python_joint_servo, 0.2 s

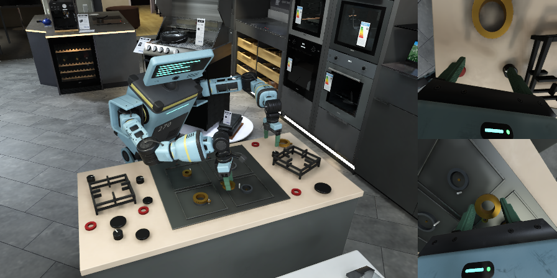R joints 114 27 -71 67 -103 93 10, 668 -200 955, 17 9 -98, 47 -88 0, 55. L joints 133 41 -107 82 -81 84 -77, 596 292 928, 3 4 -100, 90 -43 1, 94. Torso joints 378. Base. Camera 1318 -1127 1812, -55 67 -49, 77 64 0
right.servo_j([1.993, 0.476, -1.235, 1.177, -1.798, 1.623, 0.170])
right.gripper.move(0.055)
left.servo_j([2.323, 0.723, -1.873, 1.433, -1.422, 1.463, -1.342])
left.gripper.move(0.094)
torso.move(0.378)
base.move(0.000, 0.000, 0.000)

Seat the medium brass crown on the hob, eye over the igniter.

right.servo_j([2.018, 0.329, -1.248, 1.015, -1.792, 1.600, 0.014])
right.gripper.move(0.042)
left.servo_j([2.304, 0.749, -1.873, 1.308, -1.406, 1.472, -1.324])
